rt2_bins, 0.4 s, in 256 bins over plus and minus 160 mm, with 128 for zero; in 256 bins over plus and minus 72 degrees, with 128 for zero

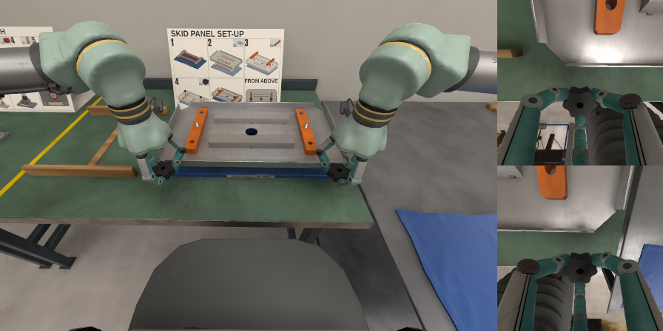R 388 -210 954, 1 0 -100, -50 -87 0, 33, tips 0 -25 145, 21 12 146, -22 12 145. L 394 201 954, 0 -1 -100, 49 -87 1, 34, tips 0 24 146, 22 -13 146, -22 -12 146. Base. Head 0 48. Camera 104 0 1295, 67 0 -75, 0 -100 0

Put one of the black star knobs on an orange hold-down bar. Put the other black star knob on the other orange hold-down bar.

0 159 133 143 127 128 166 222 128 128 128 128 128 128 128 128 128 159 122 143 128 129 195 222 128 126 126 126 130 126 130 130 126 128 128 128 128 128
